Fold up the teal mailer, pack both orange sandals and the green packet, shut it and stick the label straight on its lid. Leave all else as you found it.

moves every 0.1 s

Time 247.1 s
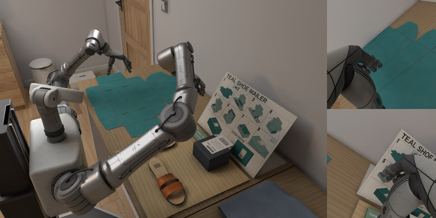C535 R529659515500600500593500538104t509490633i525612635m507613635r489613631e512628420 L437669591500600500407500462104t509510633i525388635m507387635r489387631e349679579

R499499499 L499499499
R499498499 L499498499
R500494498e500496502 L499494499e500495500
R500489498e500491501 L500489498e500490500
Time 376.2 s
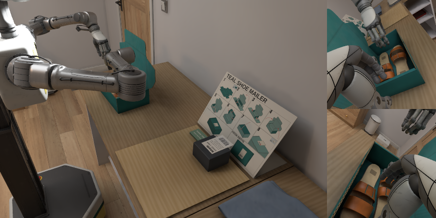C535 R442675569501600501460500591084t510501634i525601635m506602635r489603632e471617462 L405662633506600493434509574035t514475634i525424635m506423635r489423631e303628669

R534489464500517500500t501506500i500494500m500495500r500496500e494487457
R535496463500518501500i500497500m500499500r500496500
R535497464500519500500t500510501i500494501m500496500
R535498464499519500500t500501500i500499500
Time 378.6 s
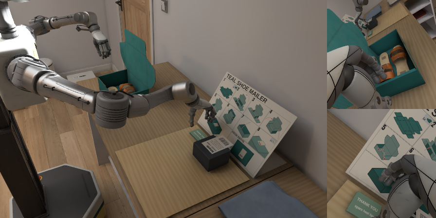C535 R543687497499600500588501548075t511505634i525596635m506597635r489598632e458617423 L405662632506600493434509574035t514475634i525424635m506423635r489423631e303628669

R500513500
R499505500
R498502500
hold
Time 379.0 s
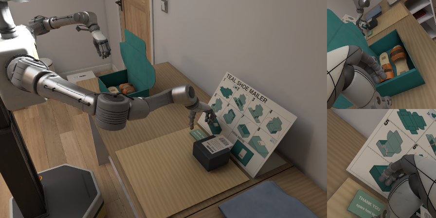C535 R543689497500600500588500548075t511505634i525596635m506597635r489598632e458619424 L405662632506600493434509574035t514475634i525424635m506423635r489423631e303628669

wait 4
R499498500
hold
hold
hold
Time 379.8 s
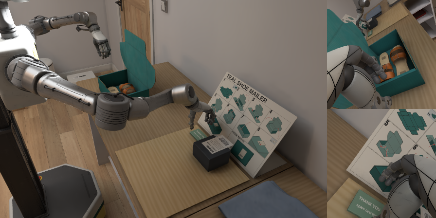C535 R543689498500600500588500548075t511505634i525596635m506597635r489598632e459619424 L405662632506600493434509574035t514475634i525424635m506423635r489423631e303628669

R498509499
R498520499500499500500
R498526499
R499526499500499499500
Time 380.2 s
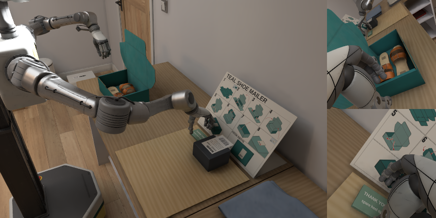C535 R542698497500600500587500549075t511505634i525596635m506597635r489598632e459623424 L405662632506600493434509574035t514475634i525424635m506423635r489423631e303628669

R499524499
R498519499500500500500
R499510500
R499502500
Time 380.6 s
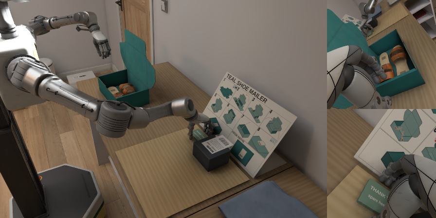C535 R542705497500600500587500549075t511505634i525596635m506597635r489598632e458628426 L405662632506600493434509574035t514475634i525424635m506423635r489423631e303628669

hold
Rt500503500i500497500m500498500r500499500
Rt501506500i500494500m500495500r500496500
Ri500494500m500495500r500496500
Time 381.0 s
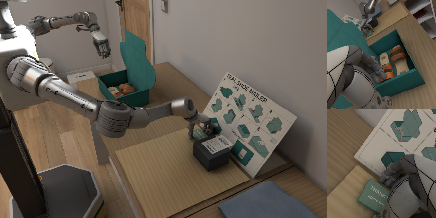C535 R542704497500600500587500549068t512509634i525592635m506594635r489595632e458628426 L405662632506600493434509574035t514475634i525424635m506423635r489423631e303628669

Rt501505500i500494500m500495500r500495500
Rt501505500i500495500m500495500r500495500
Rt501505500i500495500m500495500r500495500
Rt501504500i500495500m500495500r500495500
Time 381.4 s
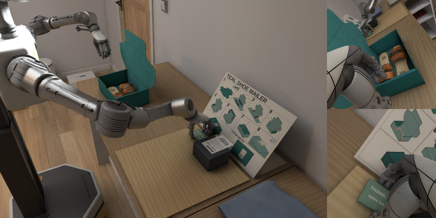C535 R542704497500600500587500549056t513515634i524586635m506588635r489589632e458628426 L405662632506600493434509574035t514475634i525424635m506423635r489423631e303628669

Rt501504500i500495500m500495500r500495500
Rt501504500i500495500m500495500r500495500
Rt500499500i500501500m500495500r500495500
Rt500500501i501500500m501500500r500495500
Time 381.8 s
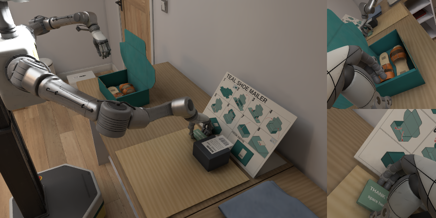C535 R542704497500600500587500549053t513514634i525584635m506583635r489583632e458628426 L405662632506600493434509574035t514475634i525424635m506423635r489423631e303628669

Rt500505500i500498500r500495500
Rt501511499i500495499m500500499r500499500
Rt501513498i499494499m500497499r500498499
R499498500t501512499r500497499e502497503
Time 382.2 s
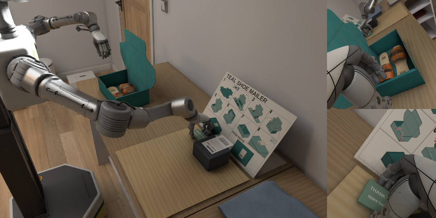C535 R542705497500600500587500549051t513517634i525583635m507584635r489583631e458628426 L405662632506600493434509574035t514475634i525424635m506423635r489423631e303628669

R499488500t500511499i499493500m500496500
R499476499t500511499r500497500
R499468499t500512499
R499466500t500512499
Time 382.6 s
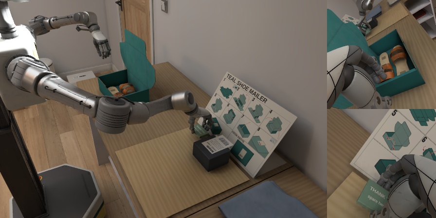C535 R542694497500600500587500549050t513516634i525583636m507583635r489582632e458623424 L405662632506600493434509574035t514475634i525424635m506423635r489423631e303628669

R499477500t500512499
Rt500512498
Rt500512498
Rt500512498
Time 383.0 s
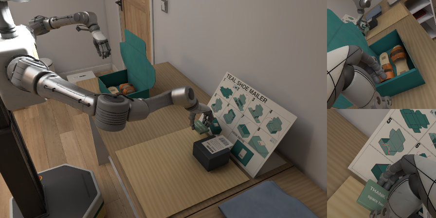C535 R542691497500600500587500549050t513516634i525583636m507583635r489582632e458620423 L405662632506600493434509574035t514475634i525424635m506423635r489423631e303628669

R499496500t500512499
R496481501500498500500t500512499
R491468502500494500500t500512499
R483471504500489500500t500512499
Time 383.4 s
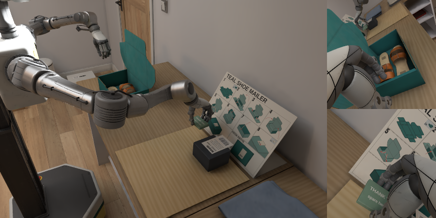C535 R541684498500600500585500553050t513516634i525583636m507583635r489582632e458616422 L405662632506600493434509574035t514475634i525424635m506423635r489423631e303628669

R476483506500484500500t500512498
R473493507500482500500t500512498e496488492
R472496507500481500500t499512498
R472497507500481501500t499512499i500493499
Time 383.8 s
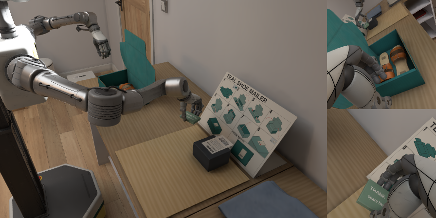C535 R529679501501600500566500575050t513516634i525583636m507583635r489582632e455610417 L405662632506600493434509574035t514475634i525424635m506423635r489423631e303628669

R472496507500481501500t499512499
R473496507500481501500t499512499
R473497507500481501500t499512498i500494499
R472497508500481501500t499512498
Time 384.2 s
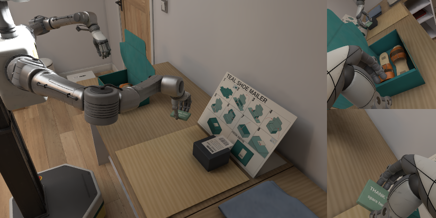C535 R517678504501600500543500590050t513516634i525582636m507583635r489582632e453607415 L405662632506600493434509574035t514475634i525424635m506423635r489423631e303628669

R472497508500481501500t499512498
R472497507500481501500t499512499
R472497507501481501500t499512499
R471497508500481501500t499512499
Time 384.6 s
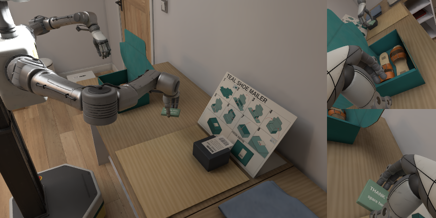C535 R506677508500600500516500599050t513516634i525582635m507583635r489582632e453606414 L405662632506600493434509574035t514475634i525424635m506423635r489423631e303628669

R471497510500481500500t499512498
R469497513500481500500t499512498
R466497517500481501500t499512498e507501510
R462497523500482501500t499512499e509500513
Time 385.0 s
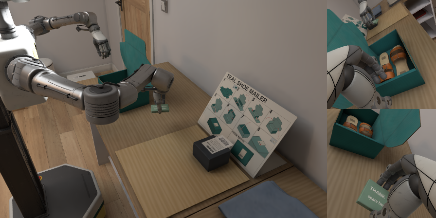C535 R492676514501600500488500599050t513516634i525582635m507583635r489582632e454606416 L405662632506600493434509574035t514475634i525424635m506423635r489423631e303628669

R460498529500484501500t499512499
R461498534500488501500t499512499
R463499538500491501500t499512498
R465499540500494500500t499512498
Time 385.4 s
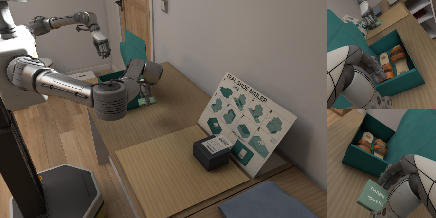C535 R476675530500600499471501596050t513516634i525582635m507583635r489582632e459609423 L405662632506600493434509574035t514475634i525424635m506423635r489423631e303628669

R466500541500495500500t499512498
R465499541501495500500t499512499e516507532
R465499541501495500500t499512499
R466499541501496500500t498512499
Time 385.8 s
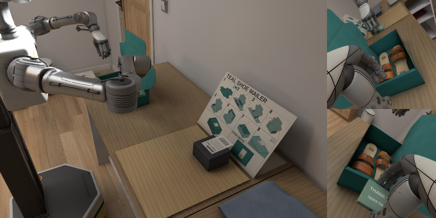C535 R461675548500600499464501593050t513516634i525582635m507583635r489582632e465612437 L405662632506600493434509574035t514475634i525424635m506423635r489423631e303629669

R466499540501496500500t498512498
R466499540501496500500t498512498
R466499540501495500500t498512498
R466499540501495500500t498512499
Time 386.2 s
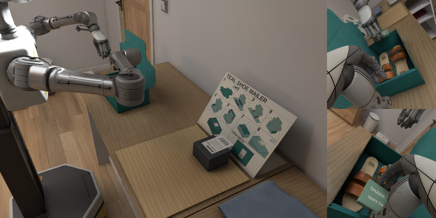C535 R447675566500600500458500591050t513516634i525582635m507583635r489582632e470617455 L405662632506600493434509574035t514475634i525424635m506423635r489423631e303628669

R466499540500496500500t498512499
R466499540500496500500t498512499e502506549
R465499540501495500500t498512498e499505550
R466500540501495500500t498512498e496507550
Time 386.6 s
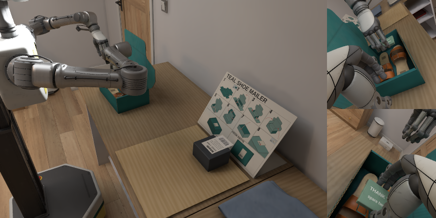C535 R432675584500600499452501588050t513516634i525582635m507583635r489582632e471619476 L405662633506600493434509574035t514475634i525424635m506423635r489423631e303628669

R467502538501496500500t498512498e494508547
R473509532501497500500t498512499
R480519523501497500500t498512499i499494499
R489528511t498512499
